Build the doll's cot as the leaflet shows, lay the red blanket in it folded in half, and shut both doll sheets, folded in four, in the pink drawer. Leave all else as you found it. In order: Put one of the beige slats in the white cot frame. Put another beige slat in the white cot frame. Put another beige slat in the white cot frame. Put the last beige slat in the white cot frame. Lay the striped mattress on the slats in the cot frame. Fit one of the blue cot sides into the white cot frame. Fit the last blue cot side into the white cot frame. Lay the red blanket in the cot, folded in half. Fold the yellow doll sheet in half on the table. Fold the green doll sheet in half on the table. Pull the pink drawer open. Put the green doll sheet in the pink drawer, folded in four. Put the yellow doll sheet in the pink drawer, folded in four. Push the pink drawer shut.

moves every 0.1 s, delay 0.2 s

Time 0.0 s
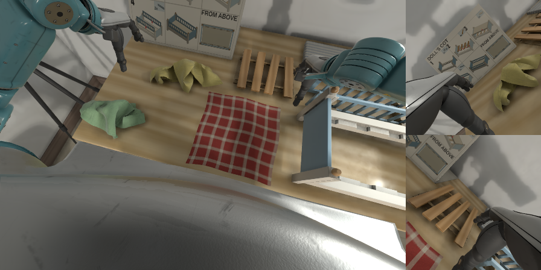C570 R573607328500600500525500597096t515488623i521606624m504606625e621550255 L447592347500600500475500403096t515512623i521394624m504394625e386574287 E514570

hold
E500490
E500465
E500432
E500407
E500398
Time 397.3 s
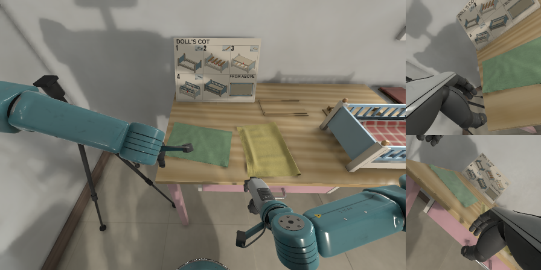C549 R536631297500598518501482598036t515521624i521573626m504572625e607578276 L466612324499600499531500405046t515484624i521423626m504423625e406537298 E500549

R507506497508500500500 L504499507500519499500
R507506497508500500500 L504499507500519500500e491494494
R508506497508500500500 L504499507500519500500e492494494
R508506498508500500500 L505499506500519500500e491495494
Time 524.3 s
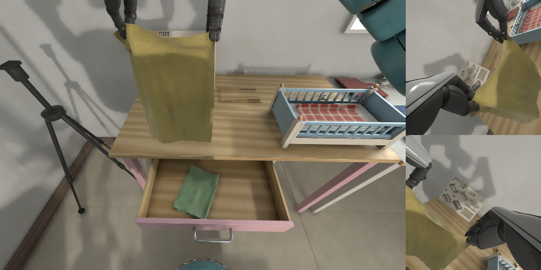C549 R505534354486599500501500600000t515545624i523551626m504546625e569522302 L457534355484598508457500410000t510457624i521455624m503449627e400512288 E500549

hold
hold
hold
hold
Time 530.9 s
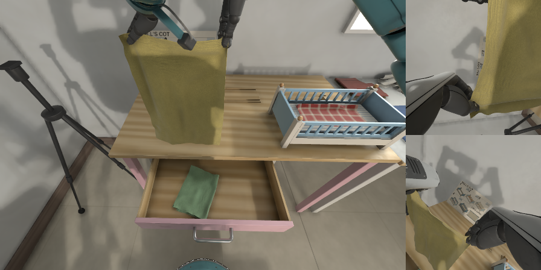C549 R512536352478597497487500599000t515545624i523551626m504547625e581529301 L461536352434572522486517403000t510457624i521455624m503449627e420503292 E500549

R503508500 L497507500500495499500e503499500
R502509502 L497509502500495499500e505496499
R502512506 L498511506501497500500e504497499
R501514510501500500500 L499513509e505501502
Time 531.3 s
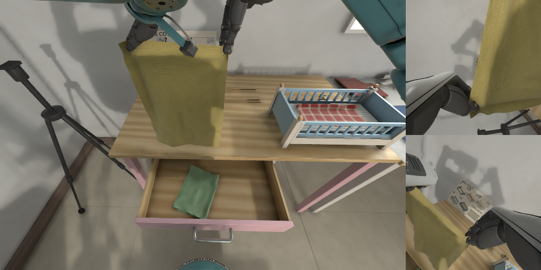C549 R513539352478597497487500599000t515545624i523551626m504547625e583532300 L459540352434573518492517402000t510457624i521455624m503450627e421504293 E500549

R501515512502500500500 L499514512502500500500
R501514513502500500500 L499515514502500500500
R501515514502500500500 L499515514502500500500
R501515515502500500500 L499515514502500500500
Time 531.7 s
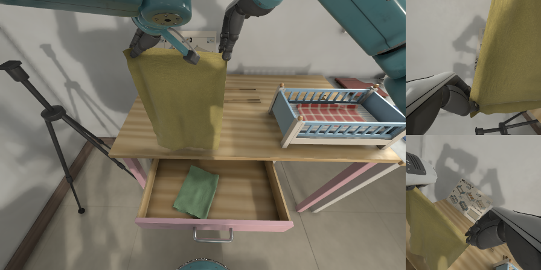C549 R513545355478597499487498599000t515545624i523551626m504547625e584535301 L459545355433572517495519402000t510457624i521455624m503450627e423504294 E500549

R501515514502500500500 L499515514502500500500
R501515514502500500500 L499515514502500500500
R501515514502500500500 L499515514502500500500
R501515514502500500500 L499515514502500500500
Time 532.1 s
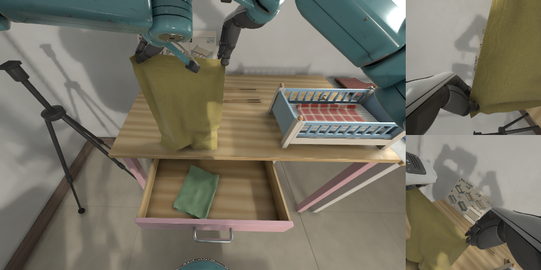C549 R513551361478597501487496599000t515545624i523551626m504547625e583539301 L459551361433572519496521402000t510457624i521455624m503450627e425508297 E500549

R501514514 L499515514502500500500
R501515514502500500500 L499516514502500500500
R501515514 L499515514502500500500
R501515514502501499500 L499515514502501500500
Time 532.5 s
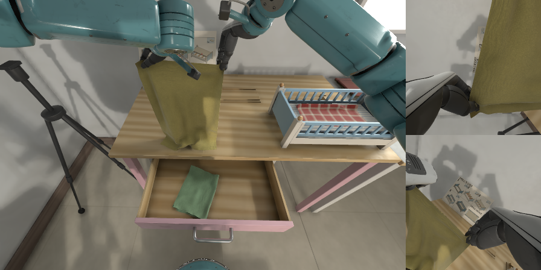C549 R513558367477597503487494599000t515545624i523551626m504547625e582542301 L459557367433572520496524403000t510457624i521455624m503450627e427513299 E500549

R501515514503500499500 L499515514502500500500
R501515514503500500500 L498515515502500500500
R501515514 L499516514502500500500
R501515514502500500500 L499515514502500500500
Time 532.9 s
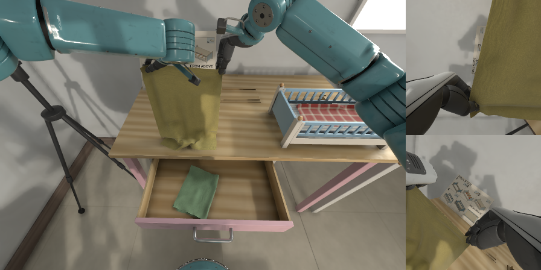C549 R514564373478597506487491599000t515545624i523551626m504546625e581545302 L459564373433571522496526404000t510457624i521455624m503450627e429518301 E500549

R501515514502500500500e497503501 L499515514502500500500
R501515515502500500500 L499515514503501500500
R501514515502500500500 L499515514
R501515514502500500500 L498515515502500500500
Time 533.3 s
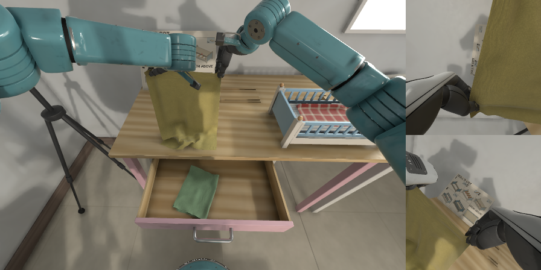C549 R514570378478597508487488598000t515544624i523551626m504546625e579548302 L459570379433571524496529404000t510457624i521455624m503450627e432523303 E500549

R501515514503500500500 L499515514502500500500
R501515514 L499516514502500500500
R501514514502501500500 L498515514502500500500
R501515514502501499500 L499515514502500500500
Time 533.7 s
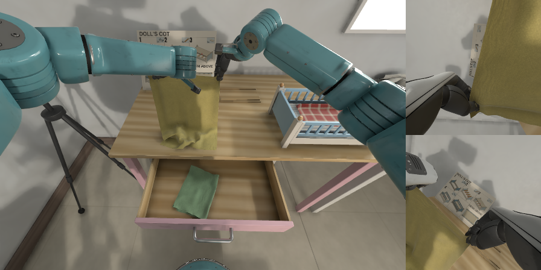C549 R514576384477597511487486598000t515544624i523551626m504546625e576550303 L459576385433570526496531405000t510457624i521455624m503450627e435528305 E500549

R502515514502500499500 L499515514502500500500
R501515514502500500500 L499515514503500500500
R501515514503500500500 L499515514
R501515514 L499516514502501500500
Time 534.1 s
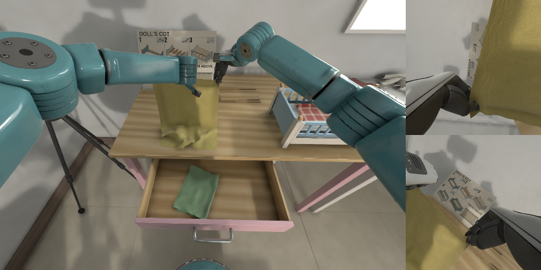C549 R514582389478597513487484598000t515544624i523551626m504546625e572553303 L459582390433569527496533406000t510457624i521455624m503450627e439535306 E500549

R501515515502500500500 L498515514502501500500
R501513513502500500500 L498513512502500501500
R501507507 L498508507
R502502503 L499503503501500500500
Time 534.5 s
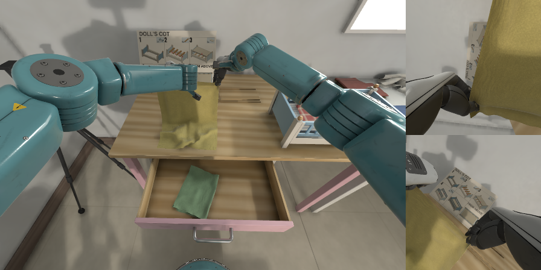C549 R514589396478596516487481597000t515544624i523551626m504546625e567555304 L459589397434569530495536407000t510457624i521455624m503450627e444542306 E500549

hold
hold
hold
hold
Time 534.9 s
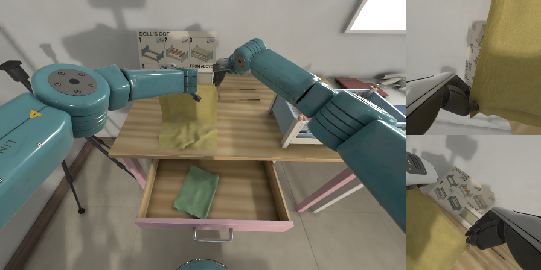C549 R514591398478596517487480597000t515544624i523551626m504546625e565555304 L459591398433568531496537407000t510457624i521455624m503450627e447544306 E500549

hold
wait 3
B501500500
B509500500
B523500500
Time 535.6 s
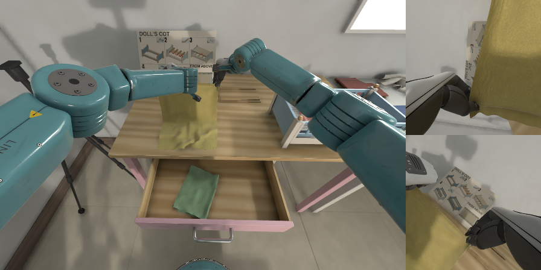C549 R514591398478596517487480597000t515544624i523551626m504546625e565555304 L459591398434568531495538407000t510457624i521455624m503450627e447544305 E500549

B534500500
B536500501
B528500501
hold
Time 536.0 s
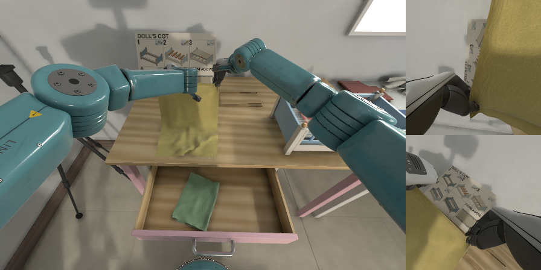C549 R514591398478596517487480597000t515544624i523551626m504546625e565555301 L459591398434568531495537407000t510457624i521455624m503450627e447544303 E500549

hold
hold
hold
hold
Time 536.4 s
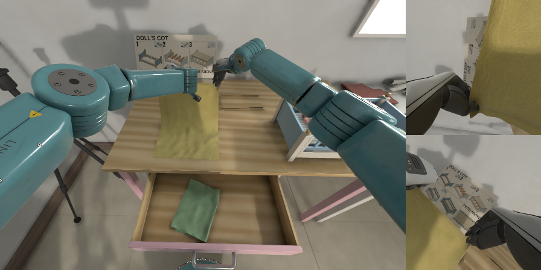C549 R514590398478596517487480597000t515544624i523551626m504546625e565555304 L459590399433568531496538407000t510457624i521455624m503450627e447544306 E500549

hold
hold
R500500500 L500500500
hold
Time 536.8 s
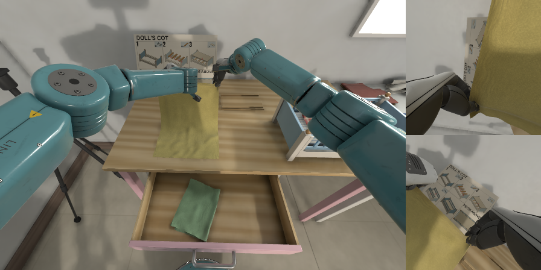C549 R514591398478596517487480597000t515544624i523551626m504546625e565555304 L459591398434568531495538407000t510457624i521455624m503450627e447544305 E500549

hold
hold
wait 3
R501503494 L501504495
R502507489499500500500 L502509491499500500500
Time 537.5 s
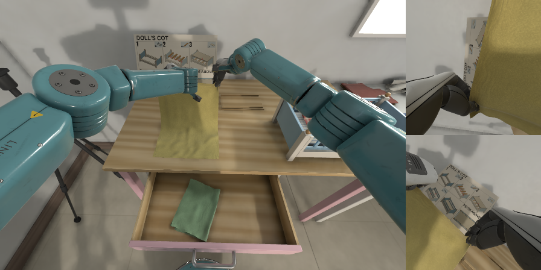C549 R514591398478596517487480597000t515544624i523551626m504546625e565555304 L459591398433568531496537407000t510457624i521455624m503450627e447544305 E500549

R503510487498500500500 L502511489498500500500
R502510487 L502511489498500500500
R502509487499500500500 L502510488498500500500
R502508486498500500500 L502508487498500500500
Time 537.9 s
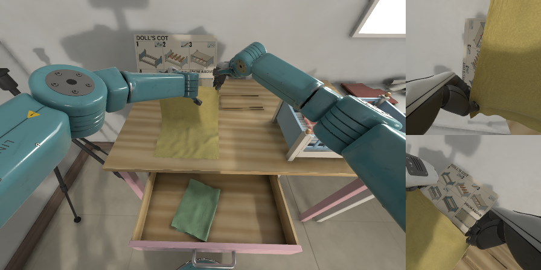C549 R514593394478596516487481597000t515544624i523551626m504546625e569558303 L460594395433568530495536407000t510457624i521455624m503450627e445545306 E500549

R501506484 L501505484497500500500
R501505481497500500500 L500503480497500500500
R500504479497500500500 L499502478497500500500
R499502478497500500500 L499502478497499500500e489490500
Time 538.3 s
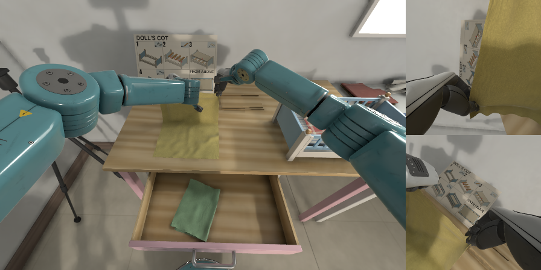C549 R515596388478596514487483598000t515545624i523551626m504546625e575561301 L461597389433569528495533406000t510457624i521455624m503450627e442544306 E500549

R500501477496500500500 L499502479496499500500
R500502477496500500500 L499503479
R499504478496500500500e511501495 L498506479497500500500
R499507479497500500500e511501495 L498508480497500500500
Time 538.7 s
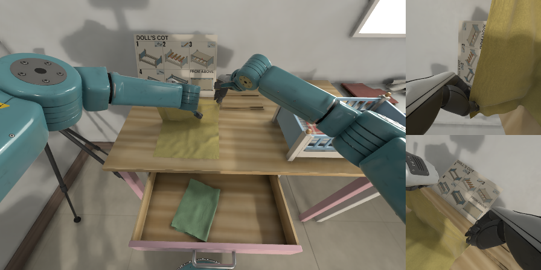C549 R515597379478597510487487598000t515545624i523551626m504547625e581563299 L461598380433570525495529404000t510457624i521455624m503449627e436540306 E500549

R499509480497500500500 L499510480496499500500
R500511480496500500500 L499511480
R499510480 L499510481497500500500
R499510480497500500500 L499510481497500500500
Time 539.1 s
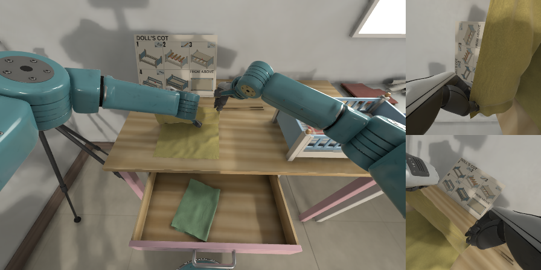C549 R514600370478597506488491599000t515545624i523551626m504547625e585565297 L460601371434571522495525403000t510457624i521455624m503449627e432540306 E500549

R499512480497500500500 L499512482496500500500
R500513482497499500500 L499514483496500500500
R500515483 L499515485495499500500
R499516484498500500500 L499516486495499500500e501504500
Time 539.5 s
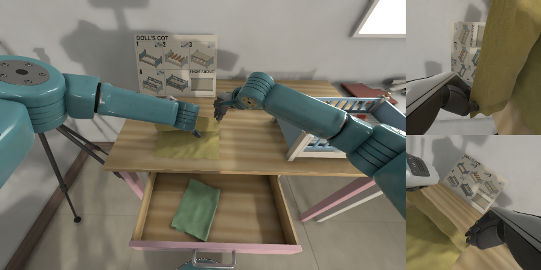C549 R514604362478597502488495599000t515545624i523551626m504547625e588568294 L460605364434572519495522403000t510457624i521455624m503449627e430541306 E500549

R499517485498500500500 L500517486495500500500
R500518485498500500500 L499517485495500500500
R500518485 L499518486495500500500
R499518486499500500500 L499517488496500500500
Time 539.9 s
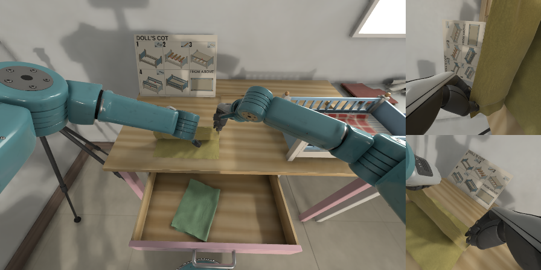C549 R513612354478597499487498599000t515545624i523551626m504547625e590572292 L459612357433573514495514401000t510457624i521455624m503449627e429544305 E500549

R500518488499500500500 L499517489
R500518489 L499518490
R500519490 L500518490
R500519491e502506495 L500518490
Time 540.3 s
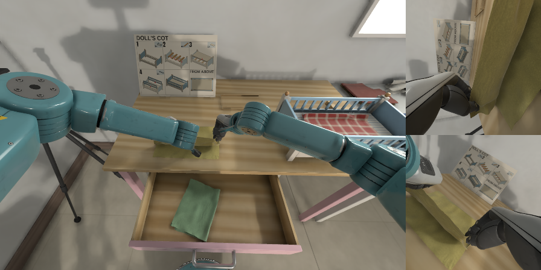C549 R513619348478597498487499599000t515545624i523551626m504547625e591576289 L459620351433574510495509401000t510457624i521455624m503449627e429548305 E500549

R499518491 L499518491e498518497
R500517491 L499517492e497519497
R500511494 L499511495
R500504498
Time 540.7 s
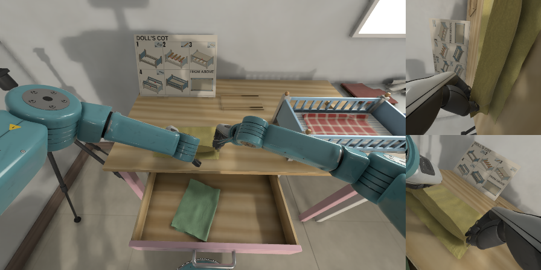C549 R513627344478597498487499599000t515545624i523551626m504547625e592579286 L459627347433574510495509401000t510457624i521455624m503449627e429554304 E500549

L500500500
hold
hold
R501492505 L500492506502500500500
R501483511 L500484511504500500500
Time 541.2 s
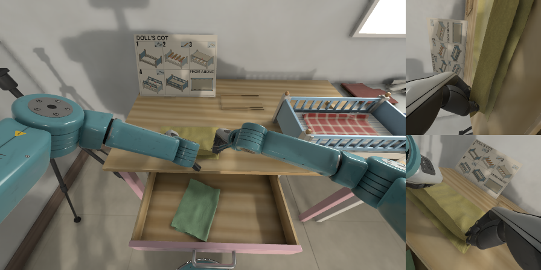C549 R513630343478597498487500599000t515545624i523551626m504547625e592581285 L459630346434574510495509401000t510457624i521455624m503449627e429556304 E500549

R501479514 L500481514504500500500
R501480514 L500482514504500500500
R501480514 L501482515504500500500
R500480516 L500482516504500501500
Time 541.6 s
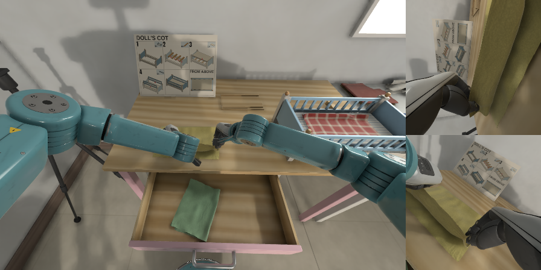C549 R513625345477597498487499599000t515545624i523551626m504547625e592578287 L459626349434574512495513401000t510457624i521455624m503449627e428554304 E500549

R501480518501500500500 L501482518503500500500
R501481518502500500500 L501482520502500500500e504488502
R501482519502500500500 L501483520502500500500e505488502
R501482520502500500500 L500484521502500500500
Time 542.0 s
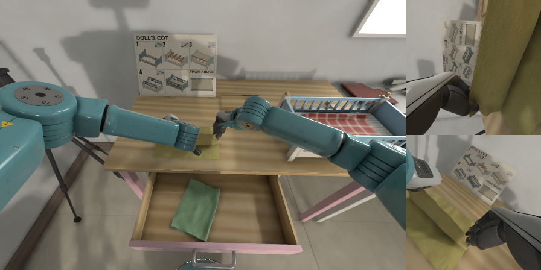C549 R513616353478597498487499599000t515545624i523551626m504547625e590574291 L459617356433573516496518402000t510457624i521455624m503449627e429550305 E500549

R501483521502500500500 L500486522502500500500
R501485522503500500500e493488507 L500487523503500500500
R501487522503500500500 L501487523503501500500
R501488523503500500500 L501488523504501500500
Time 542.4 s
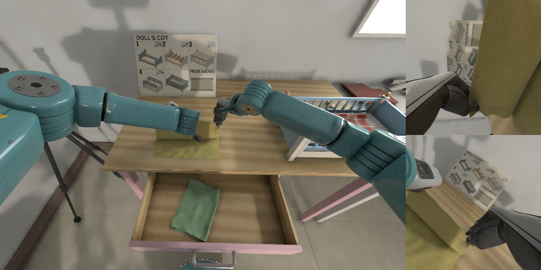C549 R514608361478597501487496599000t515545624i523551626m504547625e588570294 L460610365433572518496521402000t510457624i521455624m503449627e431546305 E500549

R501489524503500500500 L501490524504500500500
R501490524504500500500 L501491524504500500500
R502492523504500500500 L501492523504500500500
R501494522504500500500 L500494522504500500500
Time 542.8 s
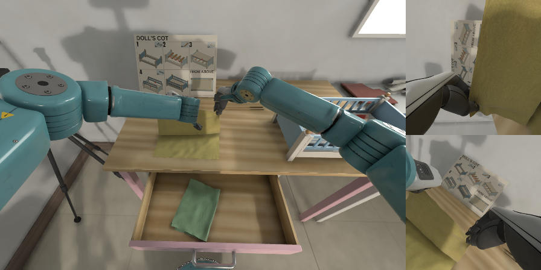C549 R514603371478597504487493599000t515545624i523551626m504547625e584566297 L460606376433571522496525403000t510457624i521455624m503449627e434546306 E500549

R501497522504500500500 L500497521504501500500
R501498521504500500500 L501499521504501500500
R502499521504501500500 L501499521503500500500
R501499520504500500500 L501499519503500500500
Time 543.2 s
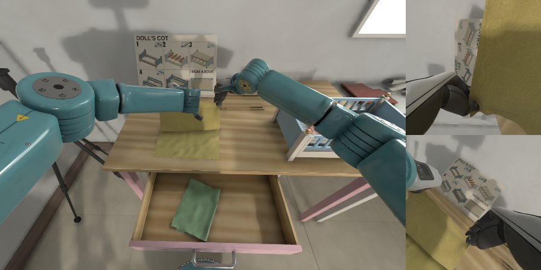C549 R515601381478597510487487598000t515545624i523551626m504547625e579564299 L461603385433570525496530405000t510457624i521455624m503449627e439548306 E500549

R501499512 L500500512
hold
R500500500
hold
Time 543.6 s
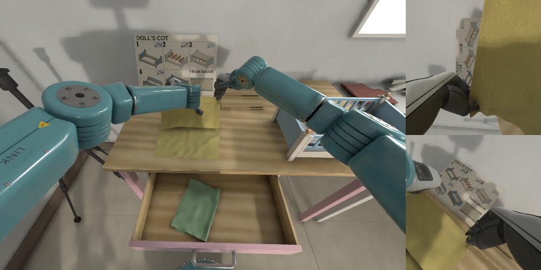C549 R515600389478596514487483598000t515545624i523551626m504547625e574563301 L461603392433569527496533406000t510457624i521455624m503449627e446551305 E500549

L500500500501500500500
hold
hold
hold
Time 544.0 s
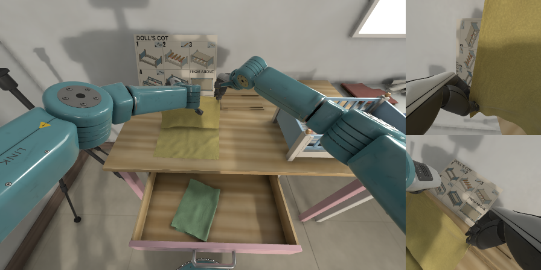C549 R515600389478596514487483598000t515545624i523551626m504547625e574563301 L461603393433569528496534406000t510457624i521455624m503449627e446551305 E500549

hold
hold
R500495500 L500495500
R500490499 L500490499e496490501
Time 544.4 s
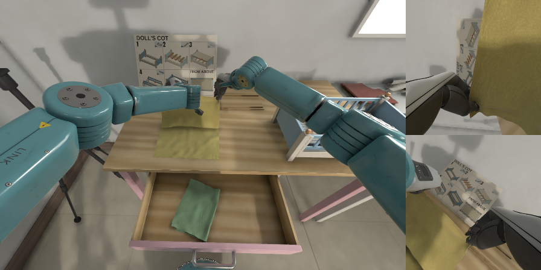C549 R515600389478596514487483598000t515545624i523551626m504547625e574563301 L461603393433569528496534406000t510457624i521455624m503449627e446551305 E500549

R500487499 L499487499e495487501
R500487499 L499488499
R501487499 L500488499
R501487499 L500489499
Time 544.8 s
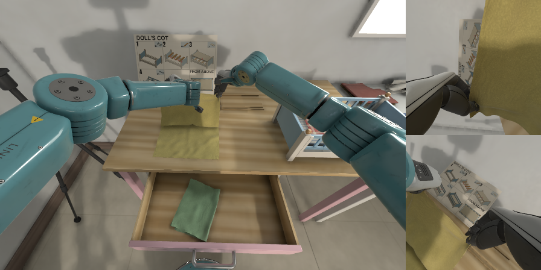C549 R515596388478596514487483598000t515545624i523551626m504547625e575562301 L461598392433569529495534406000t510457624i521455624m503449627e444548306 E500549

R500487499e502491502 L499490499
R500489499 L499492498
R500495497 L500496497499500500500
R500501495499500500500 L500500496
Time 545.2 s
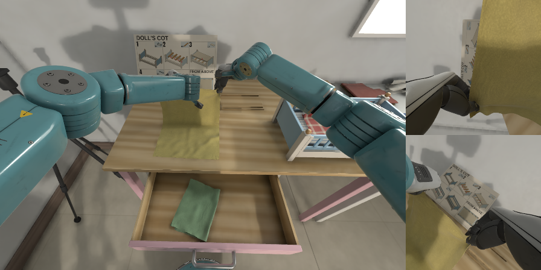C549 R515592388477596514487483598000t515545624i523551626m504547625e575559301 L461594392433569528496534406000t510457624i521455624m503449627e443545306 E500549

R500505495498500500500 L500503496499500500500
R500506495498500500500 L499505495498500500500
R500506495498500500500 L499506495
R500506495 L500506495499500500500
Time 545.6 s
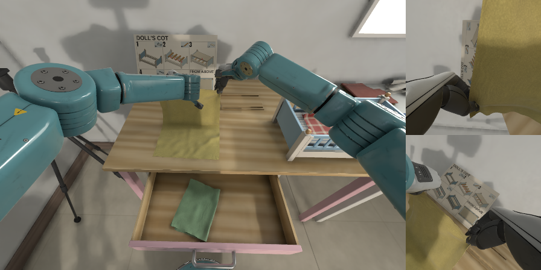C549 R515591386478597513487484598000t515545624i523551626m504547625e576558301 L461594390433569527495533406000t510457624i521455624m503449627e441544306 E500549

R500504497499500500500 L500503497499500500500
hold
L500500500
hold
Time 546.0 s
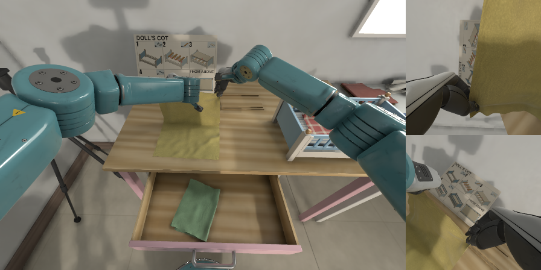C549 R515593385478597511487486598000t515545624i523551626m504547625e577560301 L461596388433570526495531405000t510457624i521455624m503449627e440544306 E500549

hold
hold
hold
hold
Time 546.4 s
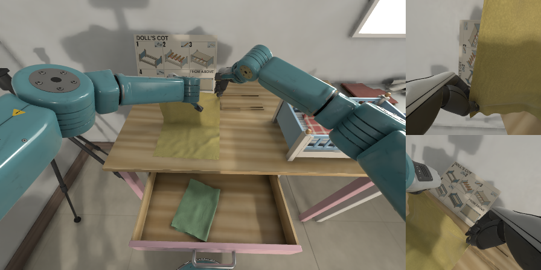C549 R515593385478597511487486598000t515545624i523551626m504547625e577560301 L461596388433570526495531405000t510457624i521455624m503449627e440544306 E500549

R500503493499500500500 L499503493499500500500
R500506486497500500500 L499506487498500500500
R500509483497500500500 L499507484497500500500
R499511484497500500500 L499509484497500500500
R500514484 L499512485497500500500
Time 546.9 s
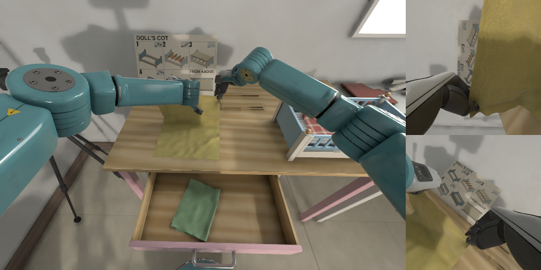C549 R515595381477597509487488598000t515545624i523551626m504547625e579561300 L461598385433570525495529404000t510457624i521455624m503449627e439544306 E500549

R499516484498500500500 L499514485497499500500e495500499
R499516483 L499515484497499500500
R500516484498500500500 L499515485497500500500
R500516484 L499516485497500500500
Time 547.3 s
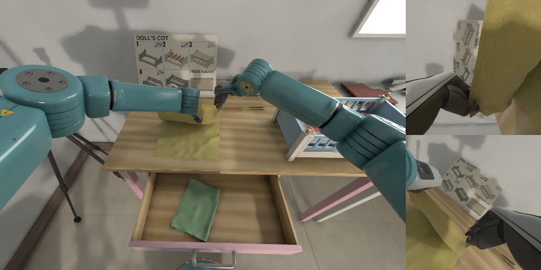C549 R514601374477597506487491599000t515545624i523551626m504547625e582564298 L460603378433571522495525403000t510457624i521455624m503449627e435545306 E500549

R499516484498500500500e508506495 L499515485497500500500
R500516484 L499515485497500500500
R500516484 L499515485497500500500
R500516484499500500500 L499515485497500500500
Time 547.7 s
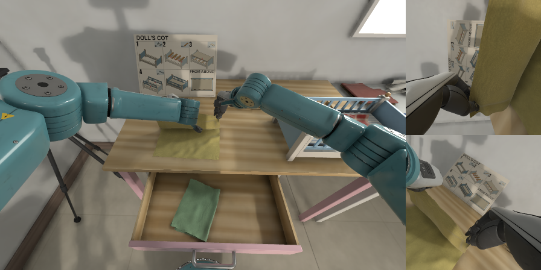C549 R514607368477597504487493599000t515545624i523551626m504547625e585568295 L460608372433572519495522402000t510457624i521455624m503449627e433547306 E500549

R499515484498500500500 L499515485497499500500
R499515485 L499514486
R500515485 L499514486498500500500
R500515485 L499514486e499504499
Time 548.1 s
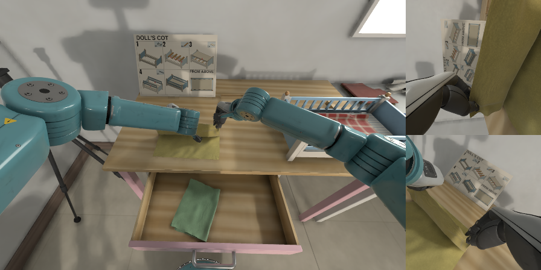C549 R514614360477597503488495599000t515545624i523551626m504547625e588572293 L460615365433573516496517402000t510457624i521455624m503449627e432549305 E500549

R499515485 L499514486499500500500
R500515486 L500514486499500500500
R500515486 L499515486498500500500
R500514486 L499514486498500500500
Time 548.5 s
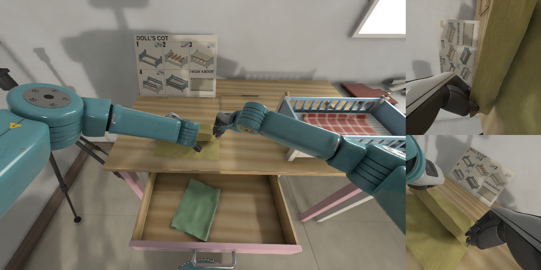C549 R513621354477597502487495599000t515545624i523551626m504547625e590576290 L459621359433573515495516401000t510457624i521455624m503449627e431552305 E500549

R500515485 L499513487
R499515486 L499514487499500500500
R499514487 L499514487498500500500
R500508491 L499508492
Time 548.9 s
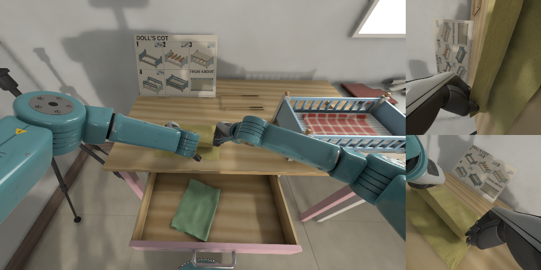C549 R513626349477597502488495599000t515545624i523551626m504547625e591580286 L459626354433573513495514401000t510457624i521455624m503449627e430555304 E500549

R500503496
hold
hold
hold
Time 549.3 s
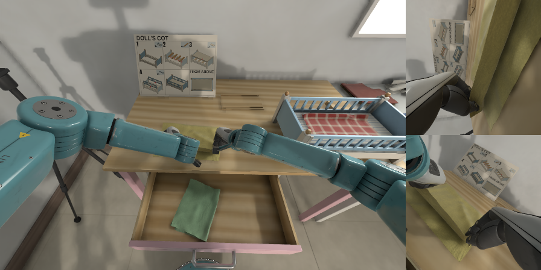C549 R513630345477597502487495599000t515545624i523551626m504547625e592582284 L459630350433573512495512401000t510457624i521455624m503449627e430558304 E500549

R501500498502500500500 L500501498501500500500
R501501496504500500500 L500501496
R500502494504500500500e504502497 L499501495502500500500
R500501494504500500500 L499501496
R500501494504500500500 L499501496502500500500e501499501
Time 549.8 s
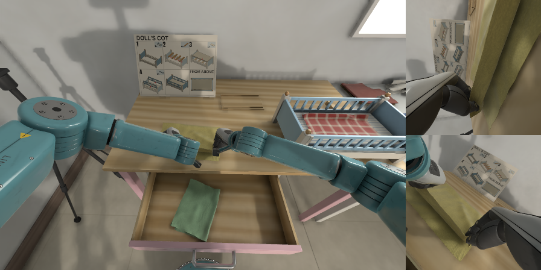C549 R513630344477597505487492599000t515545624i523551626m504547625e593583283 L459630350433573513495513401000t510457624i521455624m503449627e430558304 E500549

R500502494504500499500 L499501496502500500500
R500502494504500499500 L499501496502500500500
R500502494504500500500 L499501496
L499501497501500500500
